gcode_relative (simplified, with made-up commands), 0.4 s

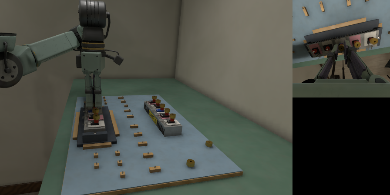R 454 -216 91, 0 0 -100, -56 -83 0, 15. Base. Camera 214 -783 292, 58 76 -29, 80 -60 5

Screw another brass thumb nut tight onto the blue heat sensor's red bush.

G91 G1 X0.5 Y0.0 Z-0.1 A0.0 B0.1 C-45.4 S9.8
